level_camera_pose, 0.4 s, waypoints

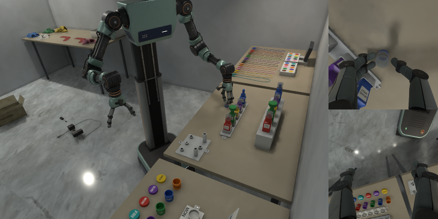R -295 675 969, 0 100 0, 76 0 65, 126, tips 0 -75 146, 12 74 147, -12 74 147. L 362 854 1343, 2 100 -7, -31 8 95, 34, tips 0 26 146, 12 -24 147, -12 -25 146. Base. Camera 897, -5 55 83, 100 9 0
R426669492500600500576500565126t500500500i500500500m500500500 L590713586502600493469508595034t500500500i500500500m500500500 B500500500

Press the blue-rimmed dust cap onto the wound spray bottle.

L591714586502600493469508595006t500471488i500523492m500522493
